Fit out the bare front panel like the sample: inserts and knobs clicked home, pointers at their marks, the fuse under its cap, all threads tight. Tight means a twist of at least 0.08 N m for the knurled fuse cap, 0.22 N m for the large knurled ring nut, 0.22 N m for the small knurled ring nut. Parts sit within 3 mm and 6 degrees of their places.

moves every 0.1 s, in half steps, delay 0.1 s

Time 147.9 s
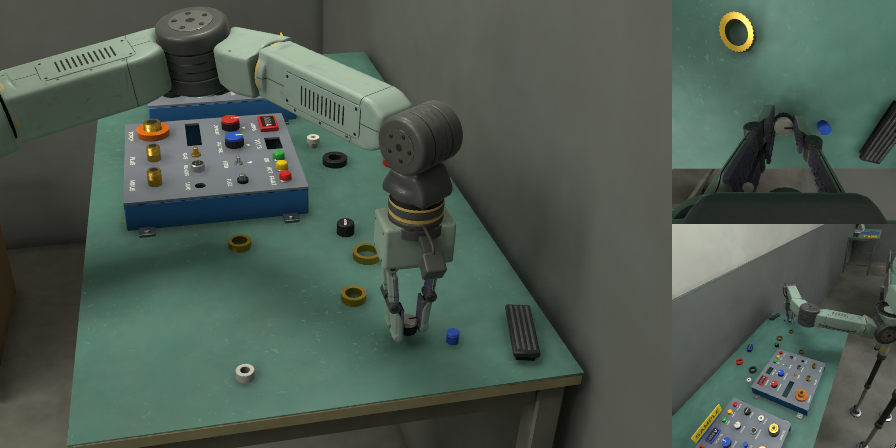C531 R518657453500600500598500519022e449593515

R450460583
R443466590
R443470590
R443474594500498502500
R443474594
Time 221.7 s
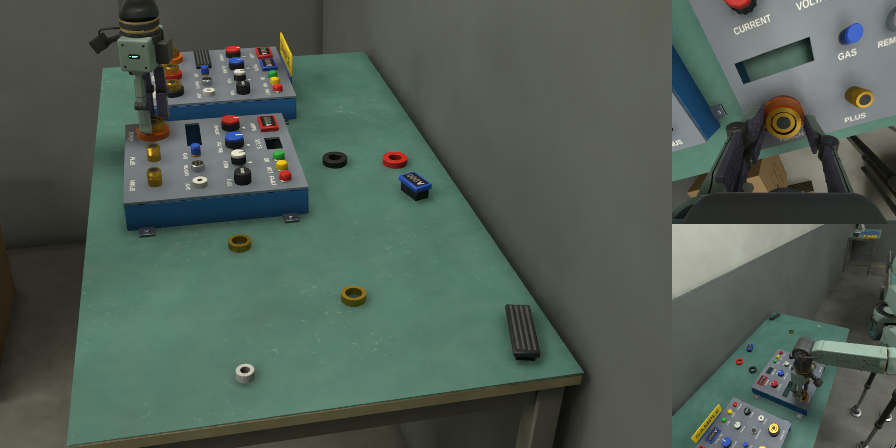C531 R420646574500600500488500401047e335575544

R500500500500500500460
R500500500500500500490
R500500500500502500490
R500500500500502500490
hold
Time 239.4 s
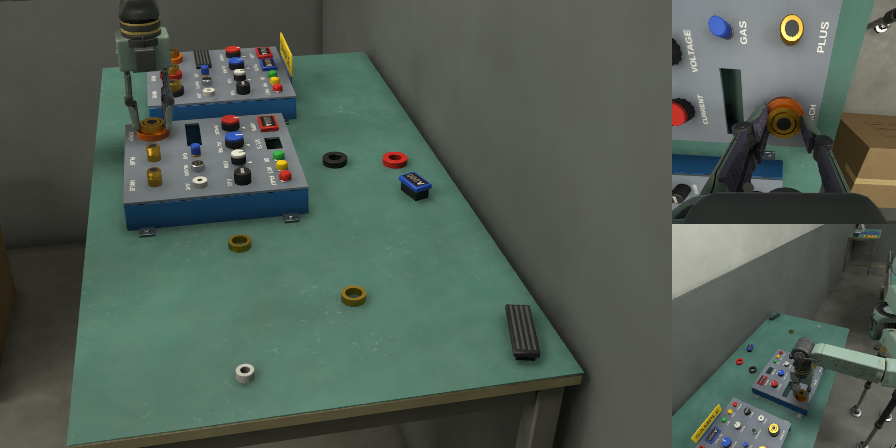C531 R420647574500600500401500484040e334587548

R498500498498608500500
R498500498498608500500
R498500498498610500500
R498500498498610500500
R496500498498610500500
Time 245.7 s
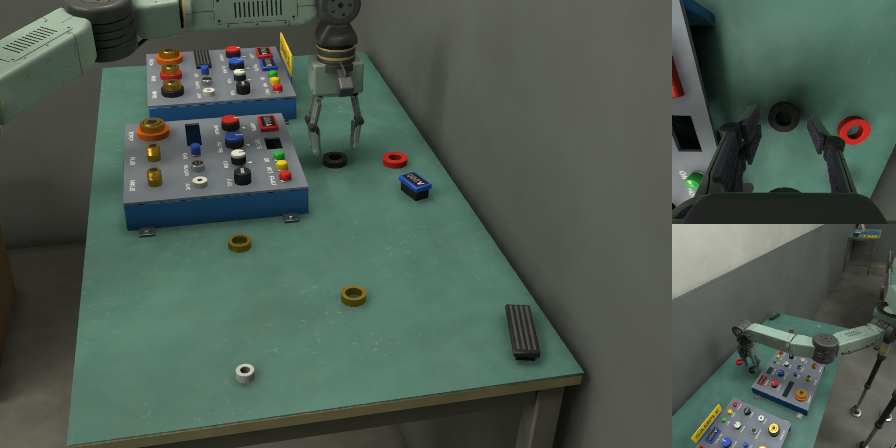C531 R499657573500600499598500520058e412598550

R503518494
R502522496
R500520498
R500518500
R500514500
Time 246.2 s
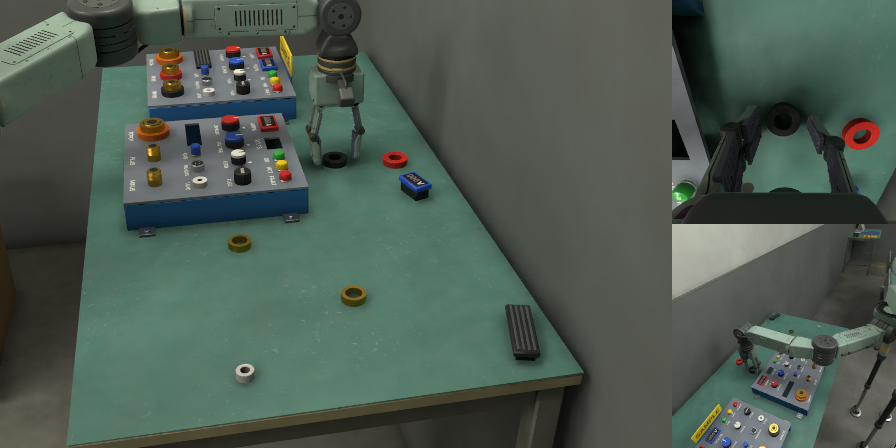C531 R499661572500600499598500520058e412600550

R500508500
hold
hold
R500500500500500500480
hold
hold
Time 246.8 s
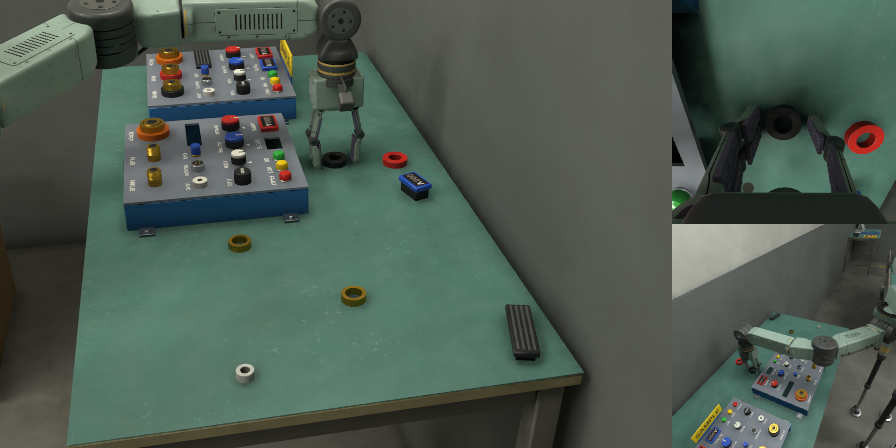C531 R499663572500600499598500520054e412601550

hold
hold
hold
R500500500500500500493
R500500500500500500504
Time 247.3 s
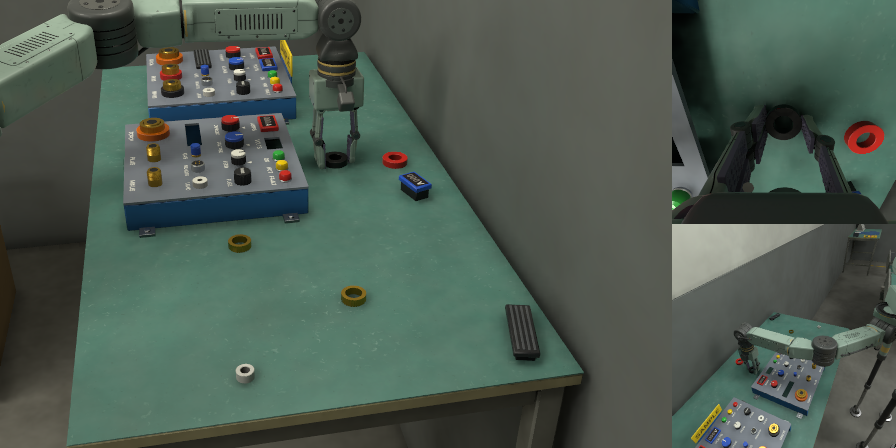C531 R499663572500600499598500520042e412601550

hold
hold
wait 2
R500486500
R498468500
R494446497
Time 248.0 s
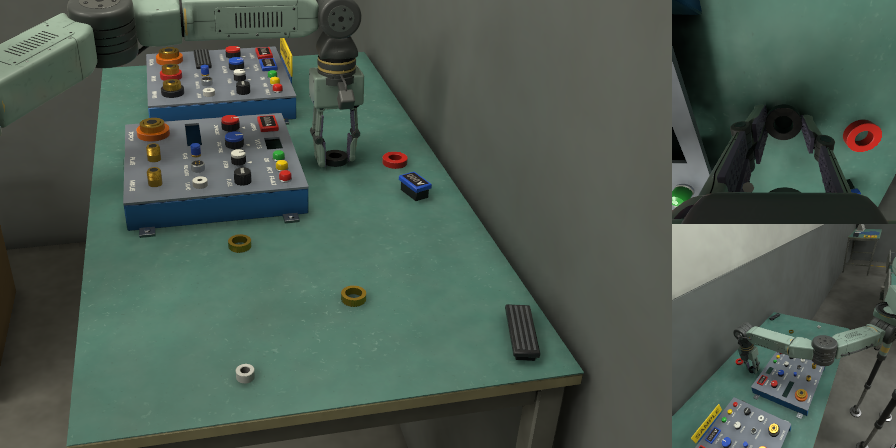C531 R499661572500600499598500520042e412600550

R489430493
R478416485
R462414479
R449422470
R440436465
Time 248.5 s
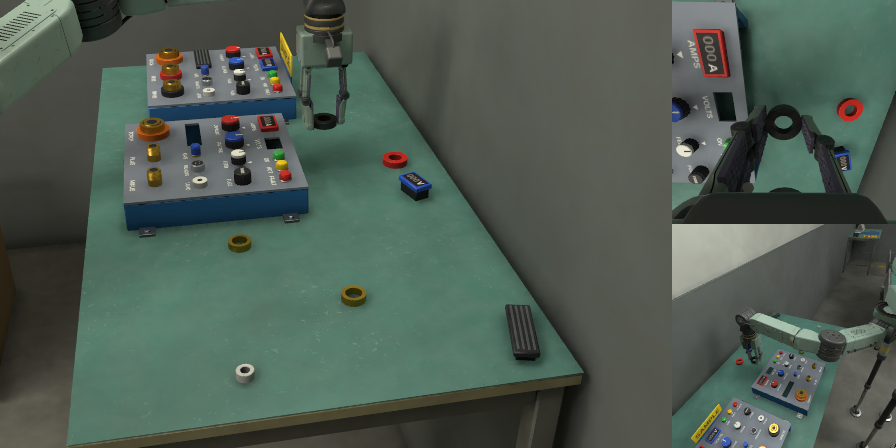C531 R491639567500600500598500520042e402588552

R429450457
R423460455
R417472450
R414484448
R414494448
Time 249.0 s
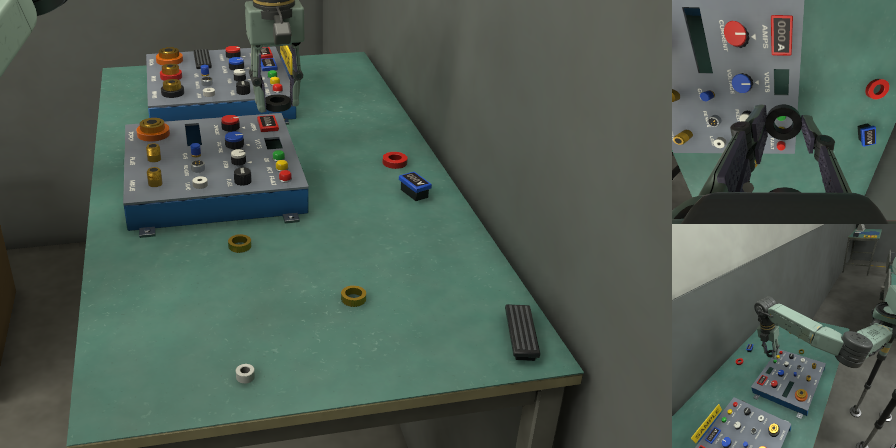C531 R470629555501600500598499520042e381581555

R414500448
R414506448
R414512448
R414518448
R417524450
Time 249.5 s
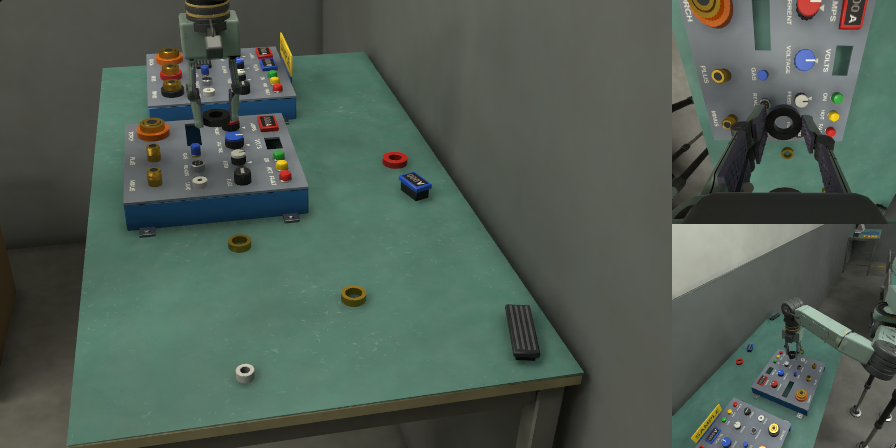C531 R450631543500600500598499520042e363581554

R421530452
R425536453e429512484
R442536463
R457534473
R476528485
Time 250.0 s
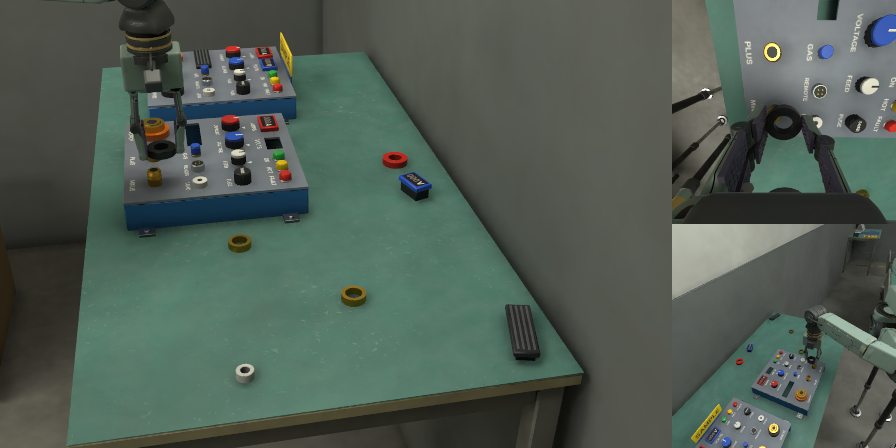C531 R430640531500600500598500520042e342584550

R489520493500500500500
R498510498
hold
R500500500
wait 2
R500502500
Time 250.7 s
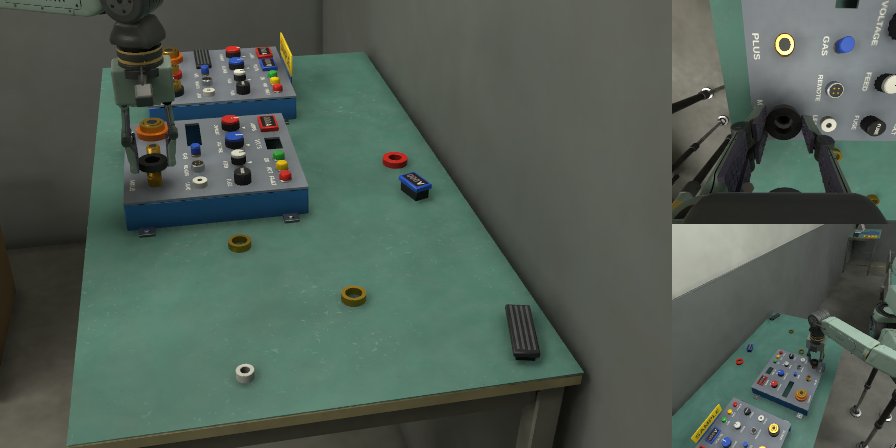C531 R429643530500600500598500520042e341586550

R500506500
R500508500
R500510500
R500514500
R500516500
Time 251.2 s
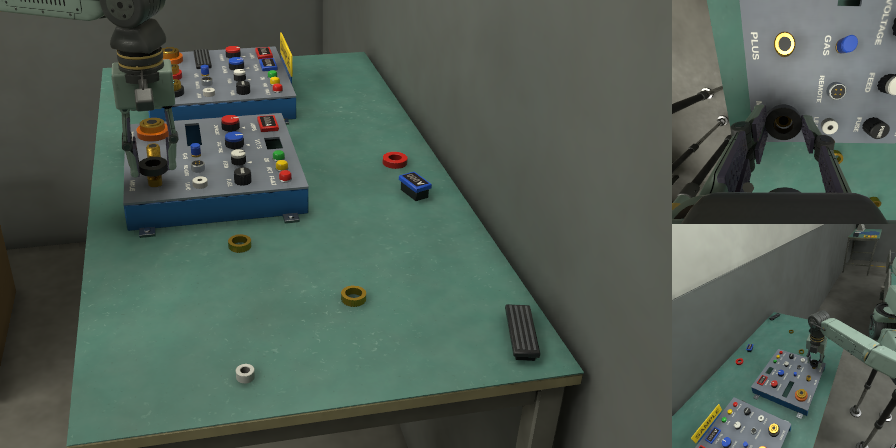C531 R429645530500600500598500520042e341586550

R500516500
R500516500
R500516500
R500514500
R500510500
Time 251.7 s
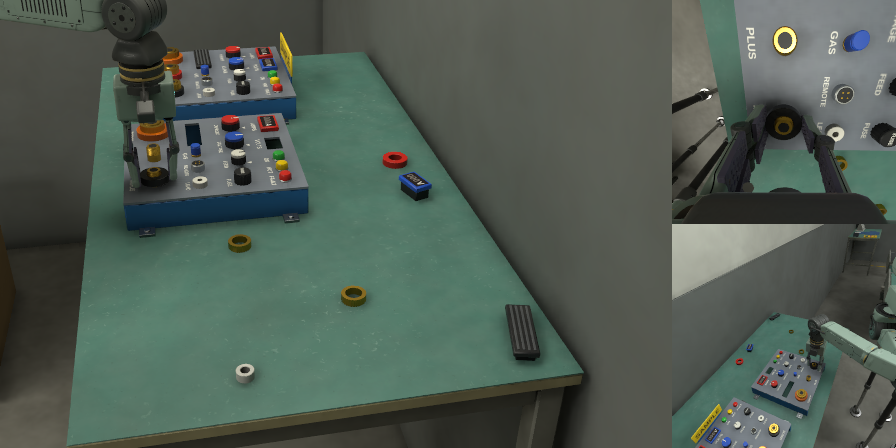C531 R429649530500600500598500520042e341588551

R500506500
hold
hold
hold
R500500500500500500511
hold
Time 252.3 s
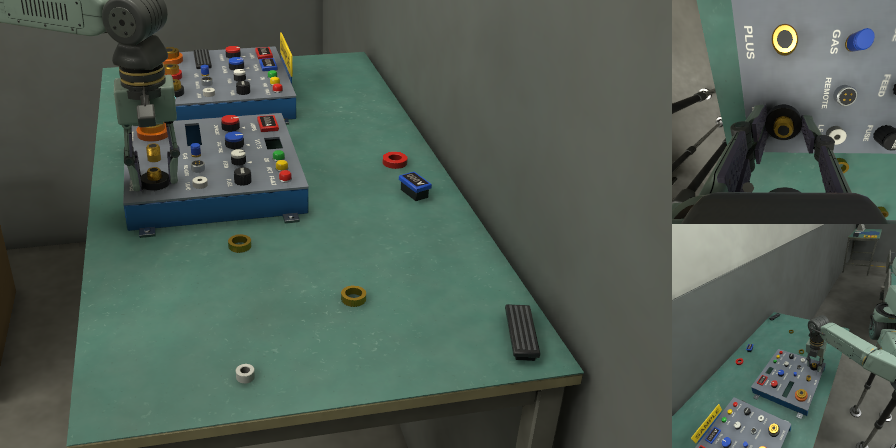C531 R429650530500600500598500520042e341589551

hold
hold
hold
hold
R500486500
R500468500500496500500
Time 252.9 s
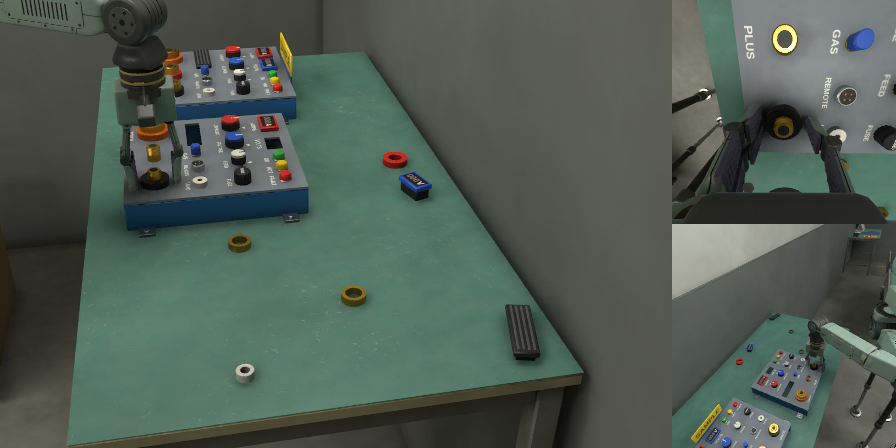C531 R429650530500600500598500520053e341589551

R504448496500488500500
R513436491500480500495
R538444472500476500500
R566462453500474500500
R581484443500474500500e605474518
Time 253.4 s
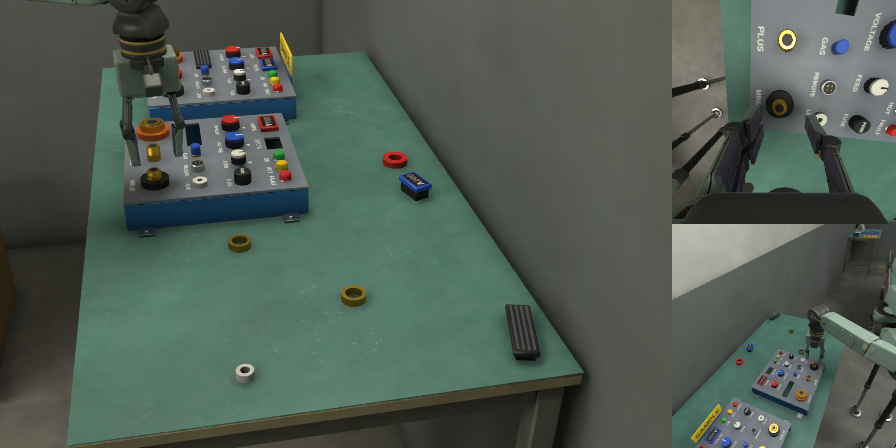C531 R434636526500600500594500535048e350578551

R583502441498476500500e610500521
R581520441498476500500e611502513
R577534445500476500500e602496504
R570550450500474498500
R559564457500474498500
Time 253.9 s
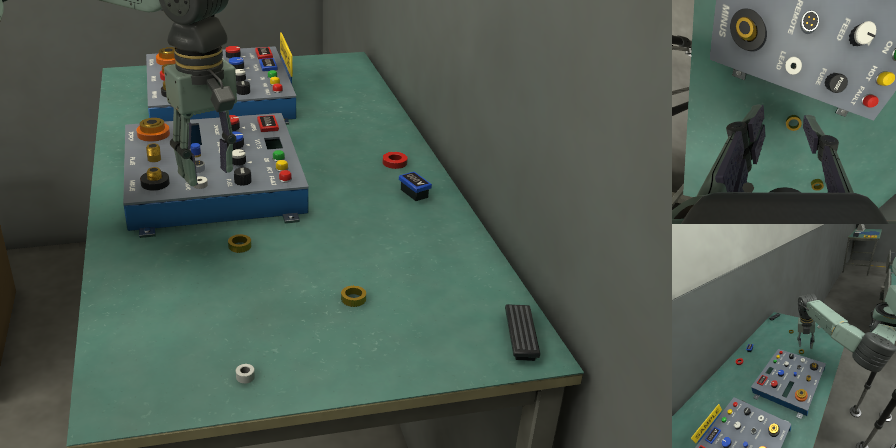C531 R456640510499600500583501555048e379577553

R539566474500476498500
R522562486500476498500
R507548495500478498500
R500530498498484498500
R500516500
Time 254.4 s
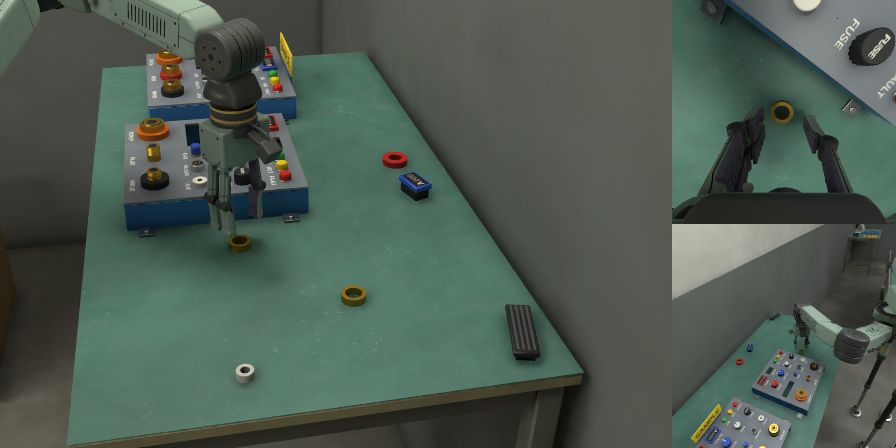C531 R463654505500600500570500571048e388580553

R500504500500498500500
hold
R500500500
R500502500
R498510500
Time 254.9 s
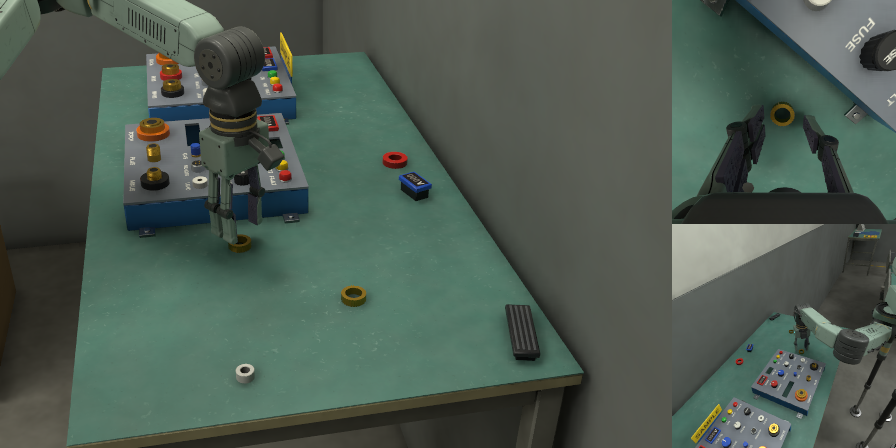C531 R463656505500600500568500574048e388581553

R498518500
R498522500
R500522500
R500518500
R500514500
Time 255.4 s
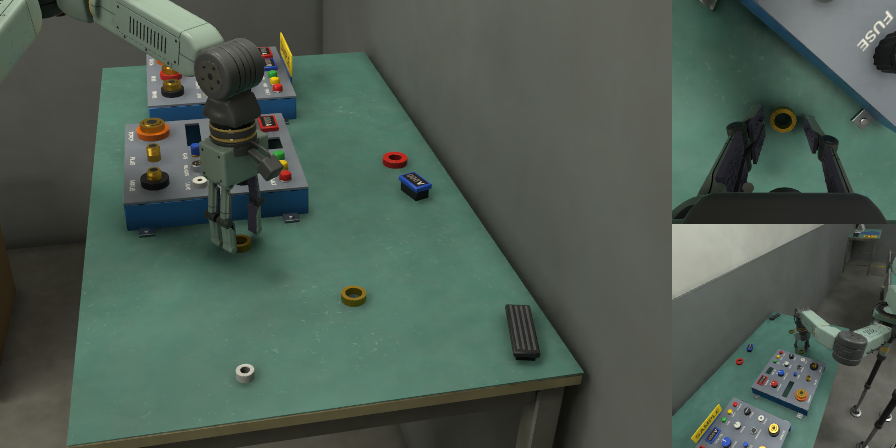C531 R463661505500600500568500573048e389583554

R500508500
hold
hold
R500500500500500500460
R500500500500500500460
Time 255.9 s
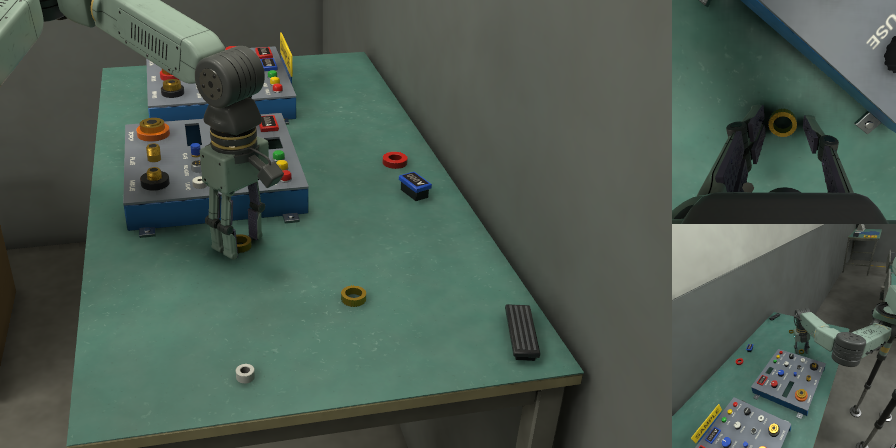C531 R463663505500600500568500573048e389583554

R500500500500500500460
R500500500500500500460
R500500500500500500466
hold
hold
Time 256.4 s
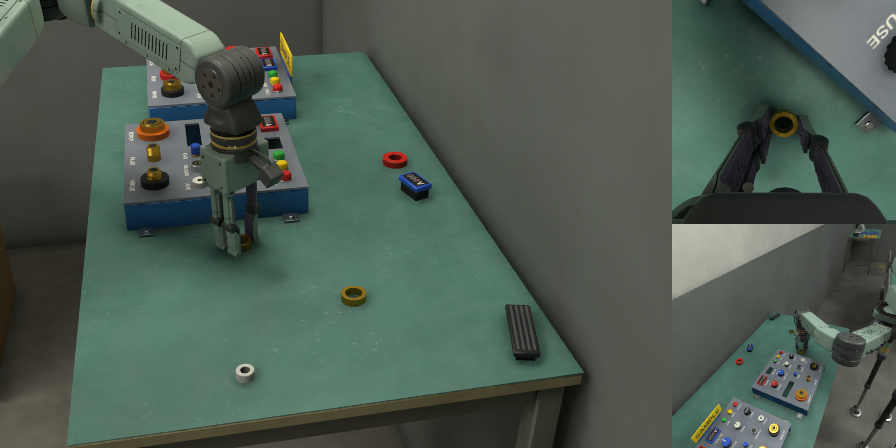C531 R463663505500600500568500573032e389583554

hold
hold
hold
R500484500500494500500
R498468500500488500500
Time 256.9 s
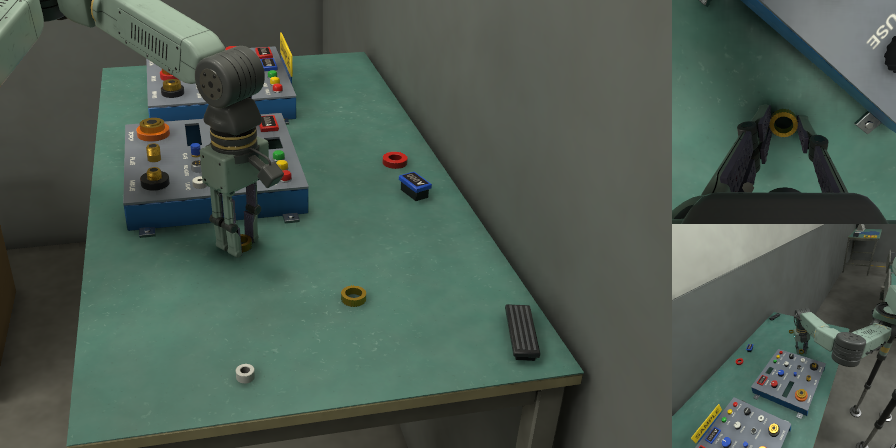C531 R463663505500600500568500574032e389583554

R496446504500482500500
R489430507500478500500e476486499
R478420518500476500500e459498505
R462424528500476502500
R447434540500476502500
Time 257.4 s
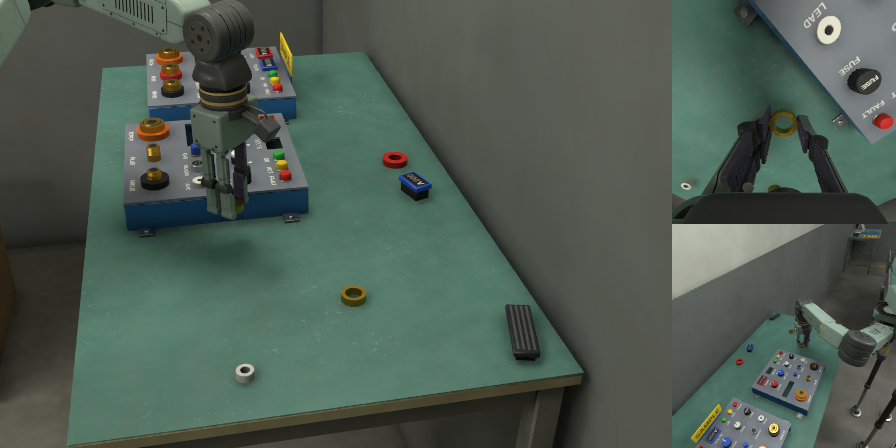C531 R459646507501600500553500585032e383580554

R434450547500476500500
R427470554500476500500
R423486557500476502500
R423502555500478502500
R427514552500478502500
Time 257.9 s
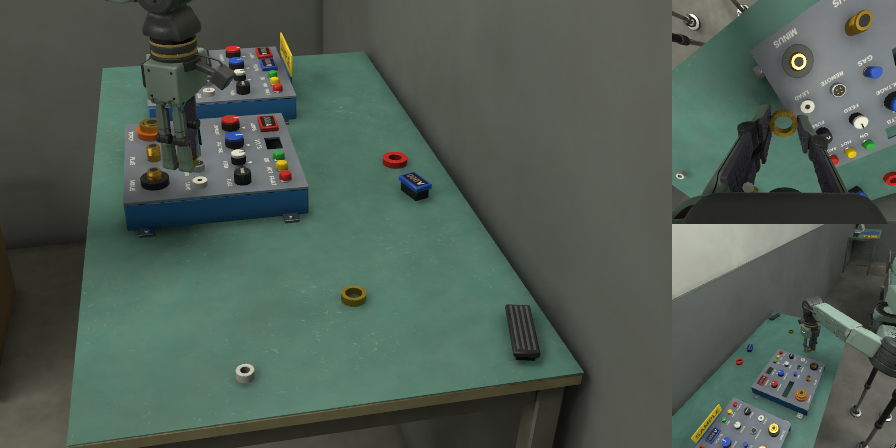C531 R441636521501600500533500595032e358576552

R441522543500476502500
R456526533500476502500
R476522517500482500500
R489518509500486500500
hold
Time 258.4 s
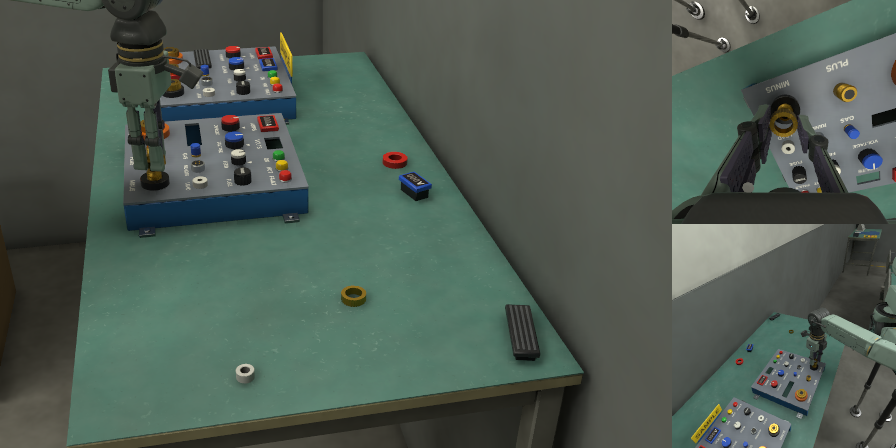C531 R429642530500600499514501599032e340580548

hold
R500500500502500500500
R500500500
hold
hold
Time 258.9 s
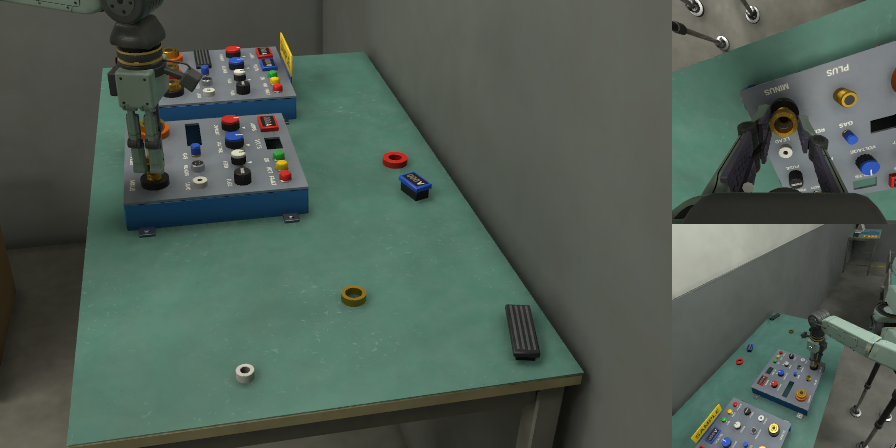C531 R429643530500600500512500599032e340580548

R500502500
R498506502
R498510500
R498510500
R500510500
R500510500
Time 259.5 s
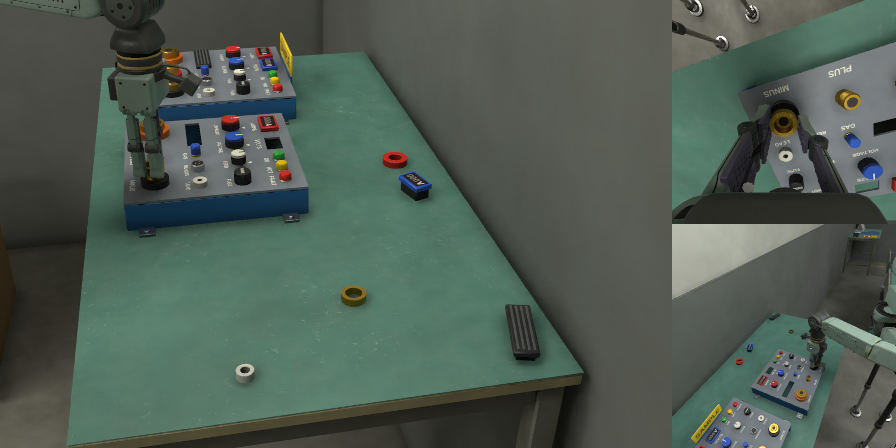C531 R428645530500600500512500599032e340581548

R500508500
R500506500
hold
hold
R500502500500528500500
R500502500500560500500
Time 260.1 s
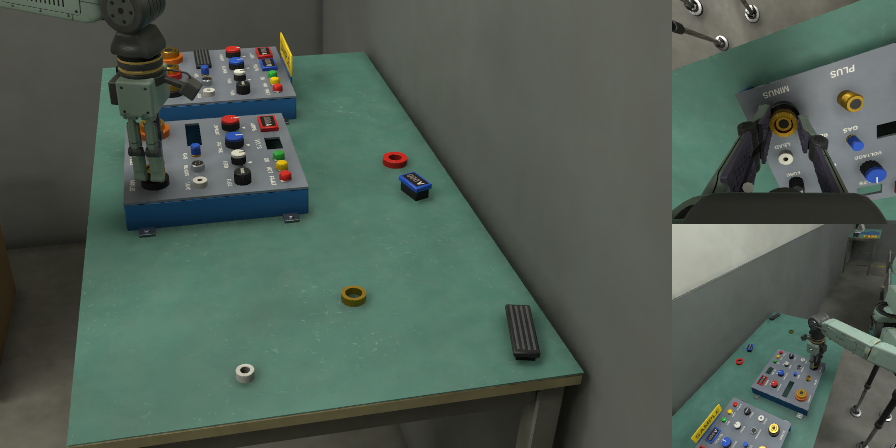C531 R428646530500600500512500599032e340581549

R500504500500588500500
R500504500500604500500
R500504500500610500500
R500504500500610500500
R500504500500612500500
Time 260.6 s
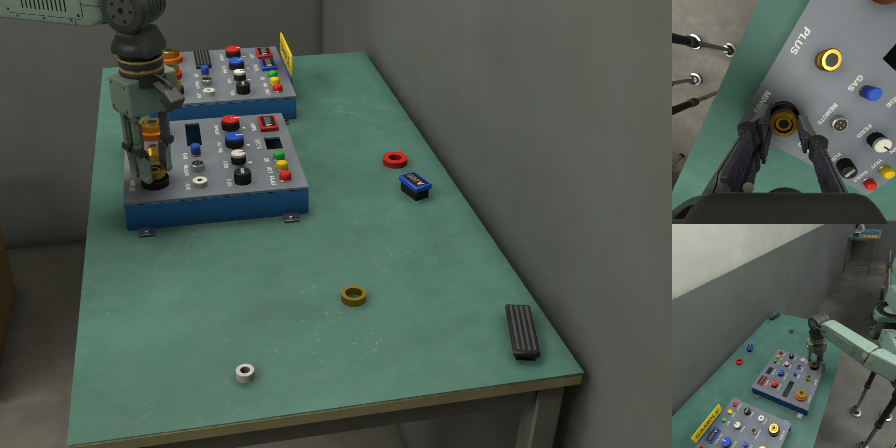C531 R429646530500600500578500562032e341590551

R498504500500614500500
R498504500500612500500
R498504500500614500500e505530505
R498504500500614500500e498504500
R498504502500612500500
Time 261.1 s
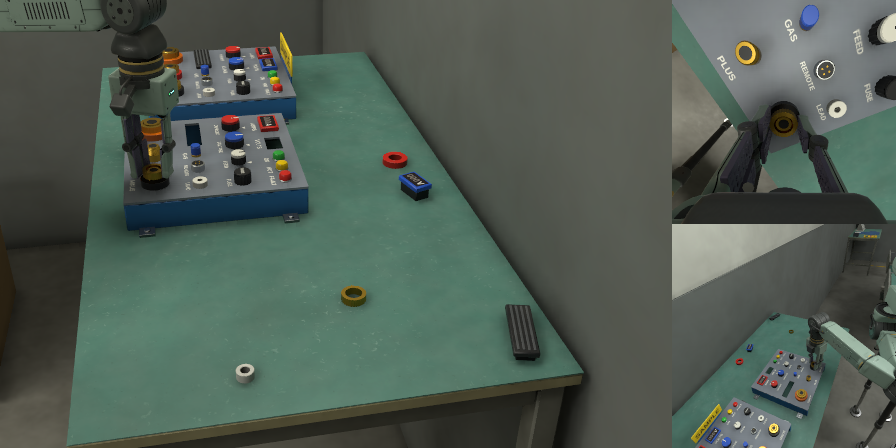C531 R429646530500600500590500456032e342599553

R498504502500614500500e498512502
R498504502500608500500e494492497
R498504502500592500500
R498502502500574500500
R498502502500542500500e500506500
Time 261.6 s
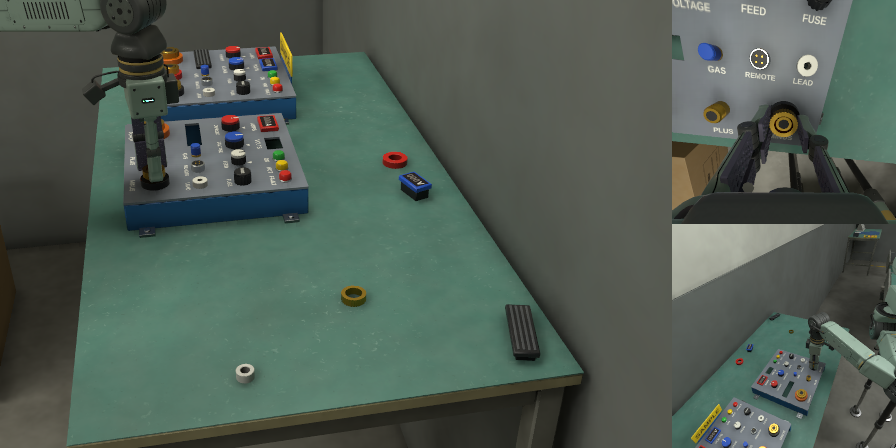C531 R429646530500600500524500403032e342599553

R498502502500516500500
hold
hold
R498502502500500500510
R498502502500500500509
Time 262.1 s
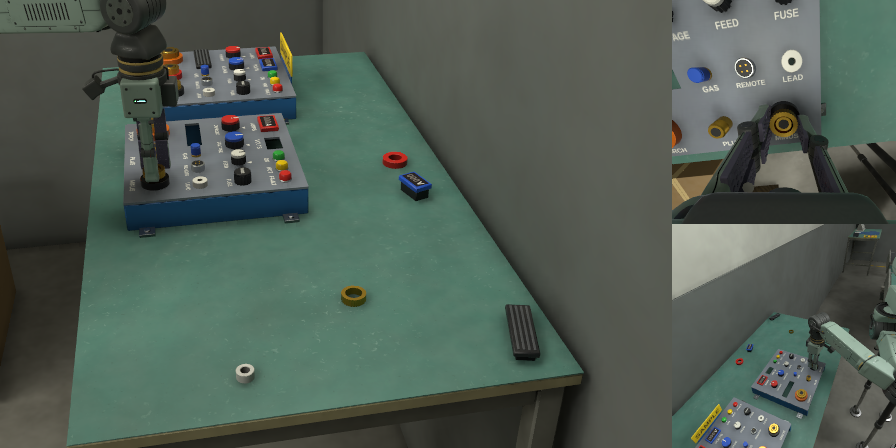C531 R429646530500600500505500400032e342599554

hold
hold
R500500500500484500500
R500500500500456500500
R500500500500430500500
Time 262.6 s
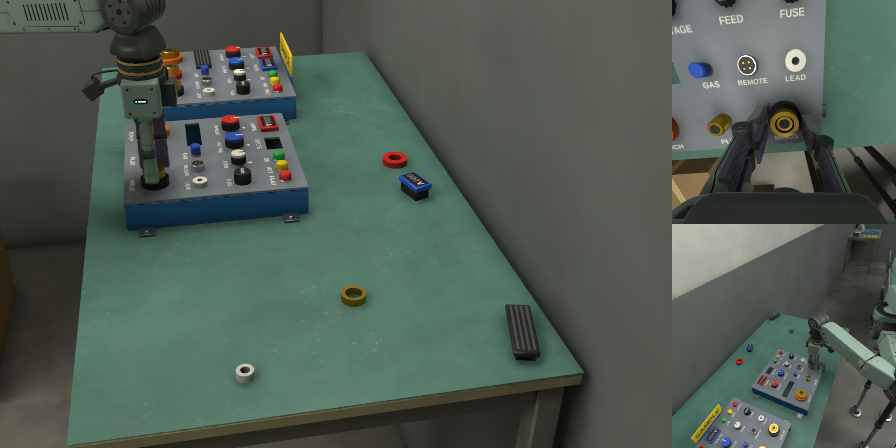C531 R428647530500600500520500402041e342598553

R500500500500410500500
R500500500498400500500
R500500500498396500500
R500500500500394500500
R500500500500396500500
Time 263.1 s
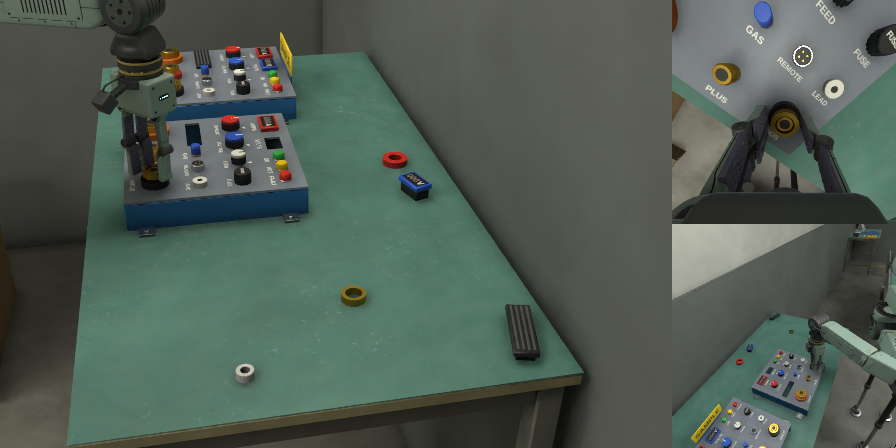C531 R428647530500600499585500447041e341592552

R500500500500396500500
R500500500500396500500e498456486
R500500500500394500500
R500498500500392500500
R500498500498392500500e500490496
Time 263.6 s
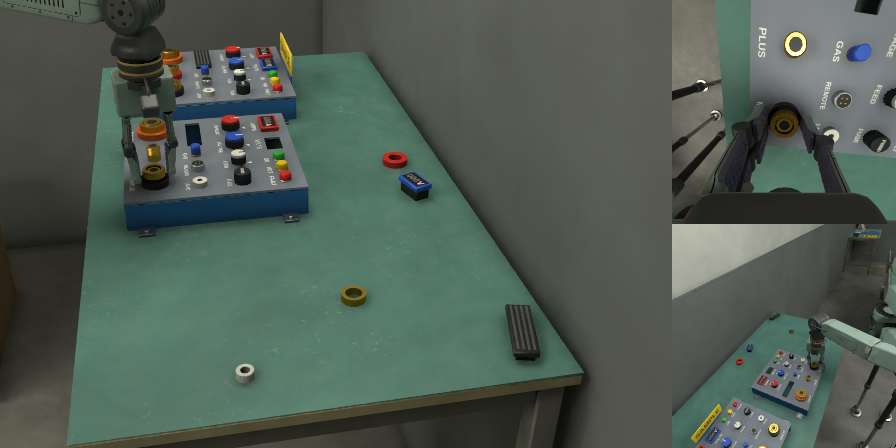C531 R428647530500600500592500540041e340581549

R500500500498396500500e500500500
R500500500500394500500e500510504
R500500500500396500500e500502500
R500500500500394500500e500500500
R500500502500396502500e502502502
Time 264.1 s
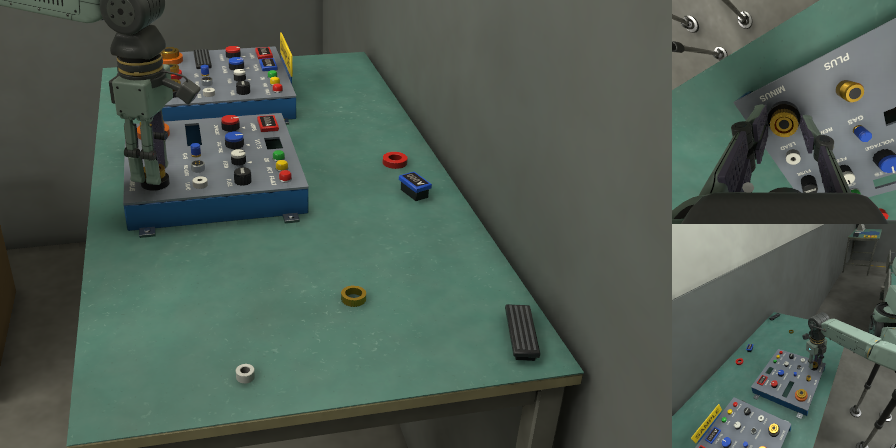C531 R428647530500600500509500600041e340579548

R500500500500394500500
R500500500500396500500e500498498
R500500500500396500500e500502500
R502500500500394500500e502512504
R500500500500394502500e502502502
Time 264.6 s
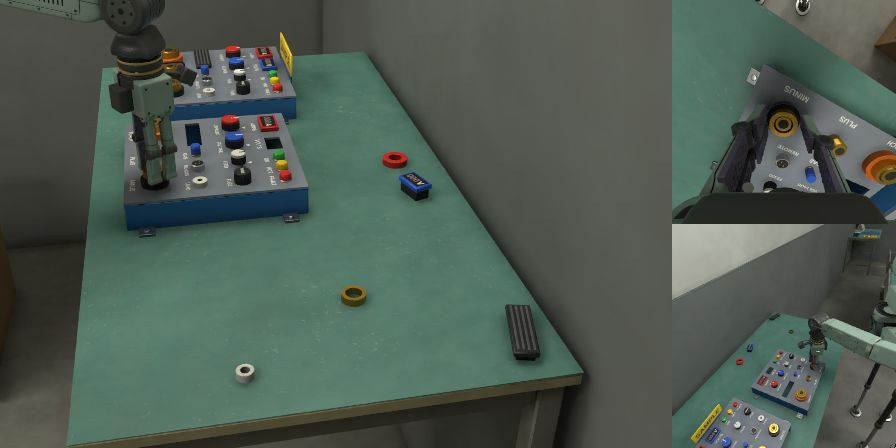C531 R428647530500600500423500563041e340580548

R500500500500394500500e500488496
R500500500500396500500e498498500
R500500500500396500500e500500500
R500500500500394500500e500512504
R500500500500394500500
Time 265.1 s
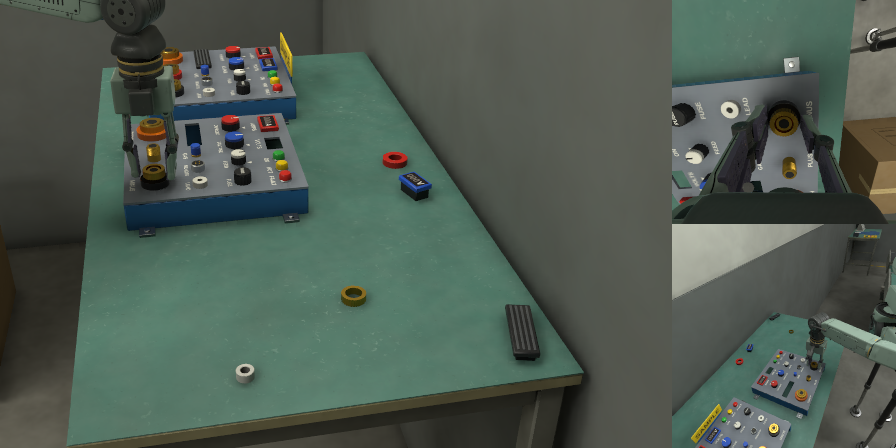C531 R428647530500600500404500471041e340580548

R500500500500404500500e501480492
R500498500500418502500
R500498500498442500500
R500500500
R500502500500494500500
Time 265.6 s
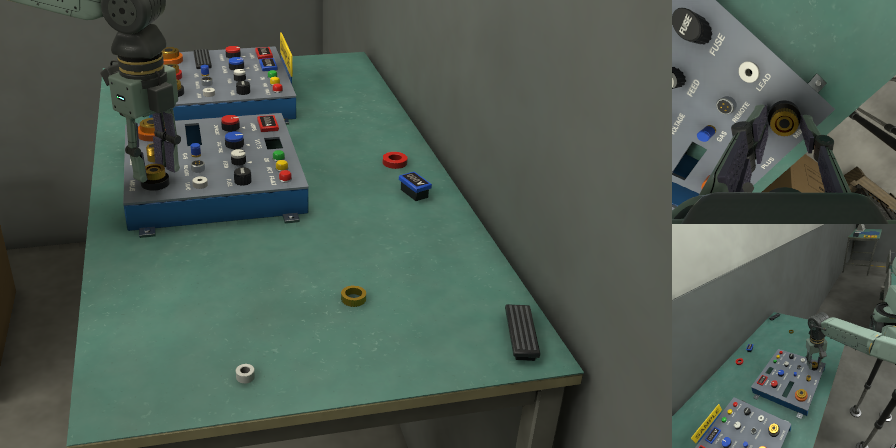C531 R428646530500600499438500421041e340575546

hold
R500500500500500500460
hold
hold
hold
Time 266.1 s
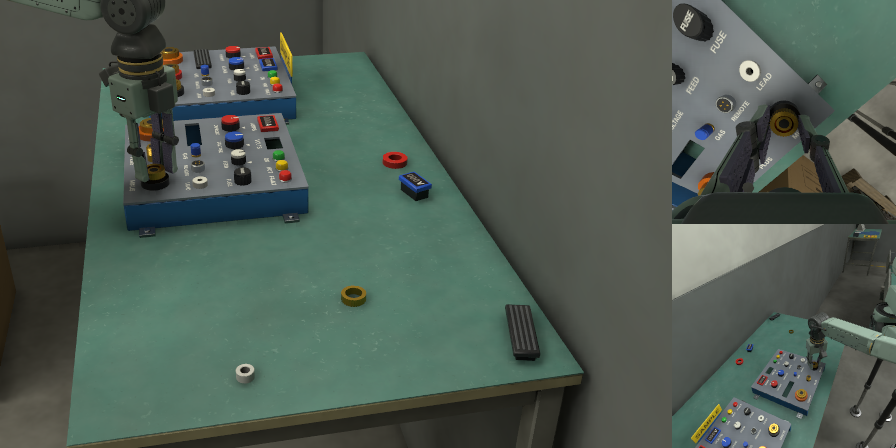C531 R428647530500600499439500421033e340574546

hold
hold
hold
hold
R500500502500516500500
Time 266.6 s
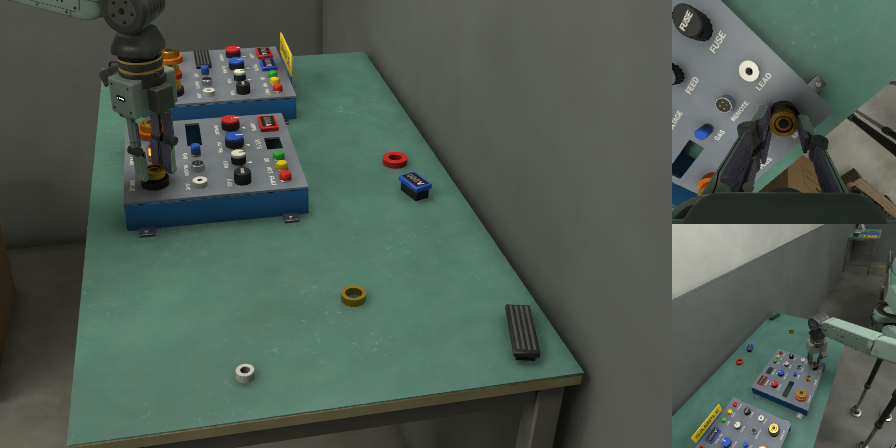C531 R428647530500600499439499421032e340574546

R500500502500544500500
R500500500500572500500
R500500500500594498500
R500500500500604498500e500546516
R500500500500608498500
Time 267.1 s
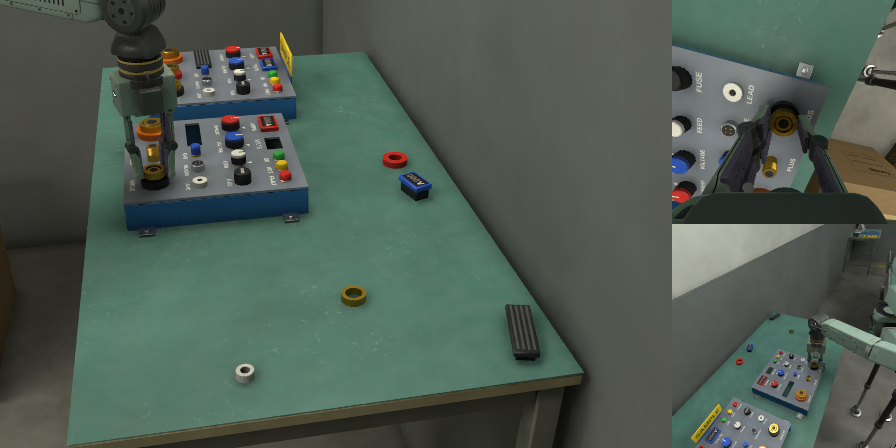C531 R428647530500600499405500468032e340580548

R500500500500606498500
R500500500500604498500
R500500500500606498500
R500500500500608498500e503546510
R500500500500608498500
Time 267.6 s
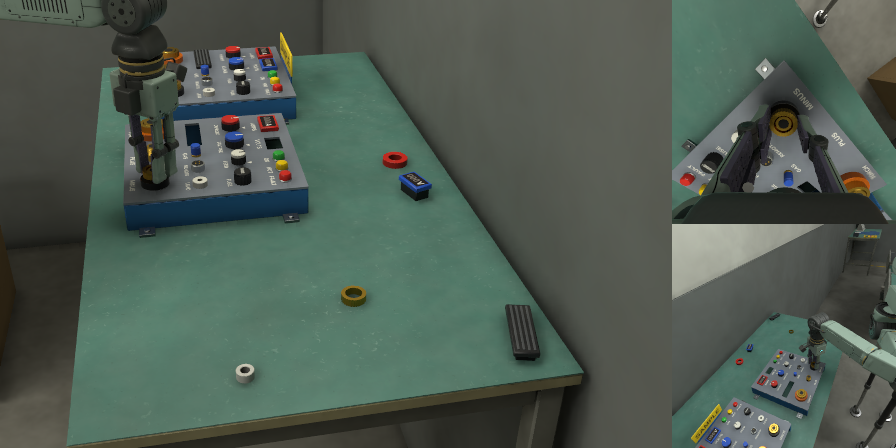C531 R428647530500600500420500561032e341590552

R500500500500606498500
R498500500498608500500
R498500500498606500500e500506500
R498500500500608500500e498494498
R498500500500608500500
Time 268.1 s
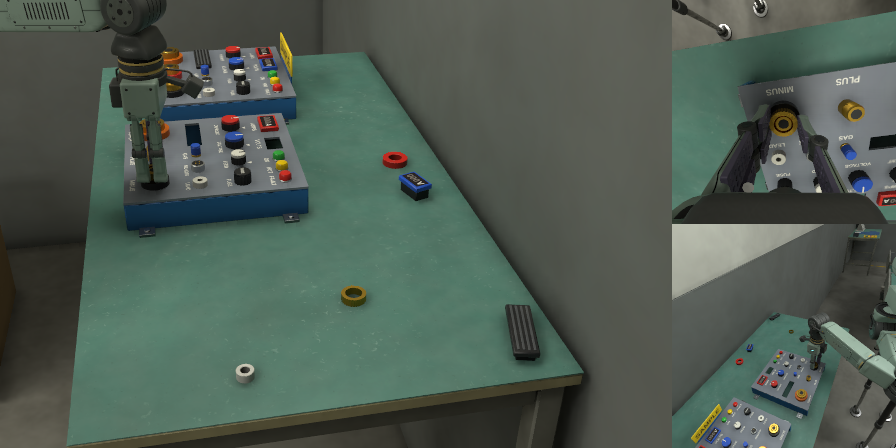C531 R429647530500600500507500600032e342598553

R498500500500606500500e498512502
R498500500500604500500e498492498
R498500502500608500500
R498500502500606500500e500504500
R498500502500606500500e496490498
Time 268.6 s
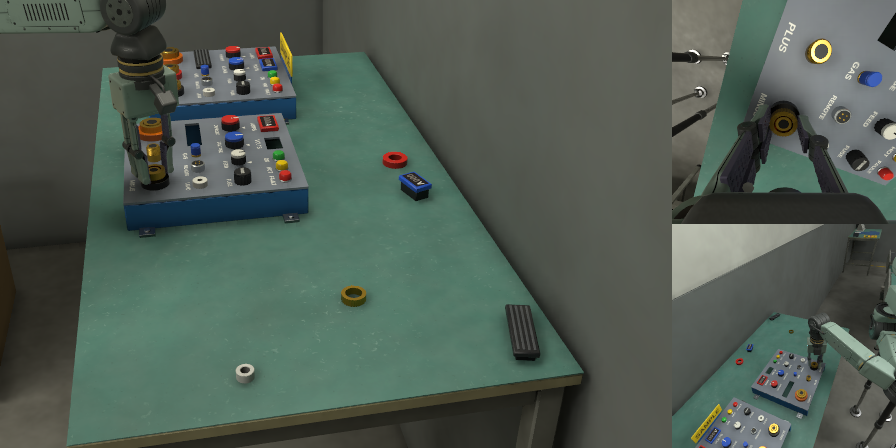C531 R429647530500600499591500541032e342600553

R498500502500606500500
R498500502502608500500e502512502
R498500502502606500500e498488498
R498500502500608500500
R498500502500608500500e502506500
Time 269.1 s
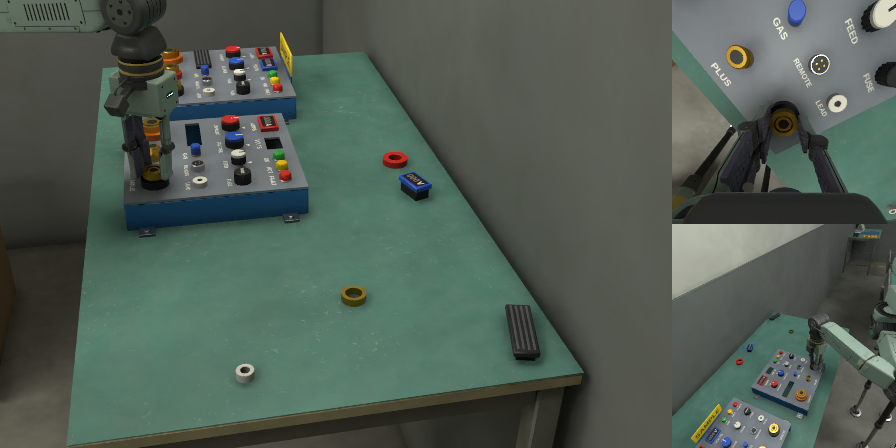C531 R429647530500600500589500455032e342599553

R500500502500606500500e498488498
R500500502500604498500
R500500502500600498500e496514502
R500500502500582500500
R500500502500554500500
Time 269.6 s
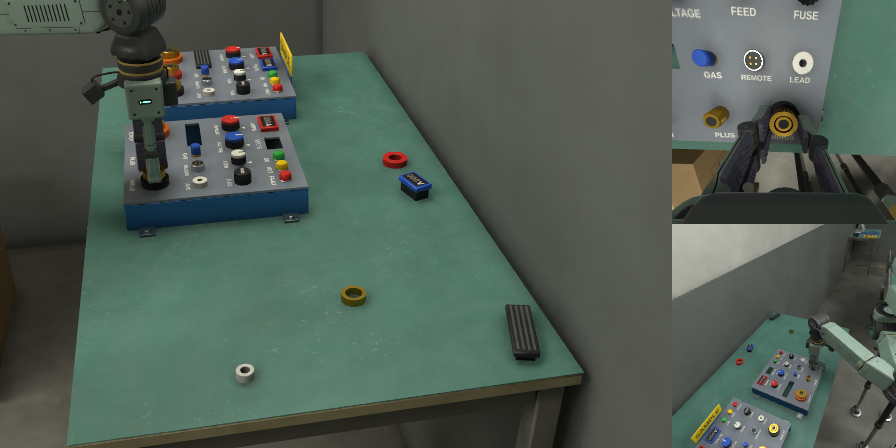C531 R428647530500600500510500400032e343601554

R500500502500526500500
hold
hold
R500500502500498500510
R500500502500498500509
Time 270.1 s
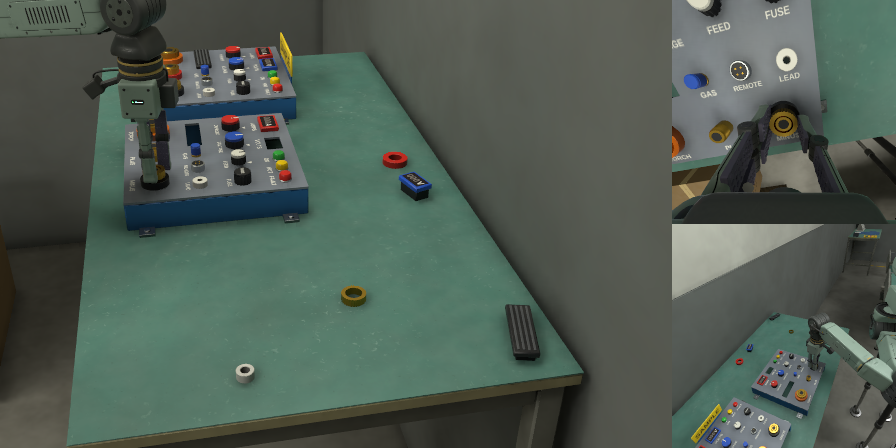C531 R428647530500600500498500400032e343602554

hold
hold
R500500500500494500500
R500500500500470500500
R500500500500442500500
